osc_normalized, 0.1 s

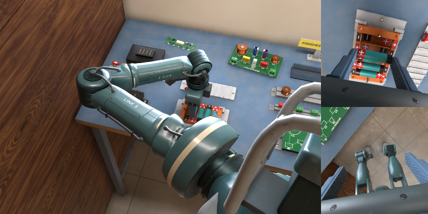R 350 -39 1080, 0 0 -100, 0 -100 0, 110. L 276 445 912, 1 1 -100, 85 53 1, 64. Base. Camera -206 15 1827, 35 45 -82, 76 -65 -4

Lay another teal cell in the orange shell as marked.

[0.000, 0.000, 0.000, 0.000, 0.000, 0.000, -1.00, 0.000, 0.005, -0.051, 0.000, 0.000, 0.000, 0.07, 0.000, 0.000, 0.000]
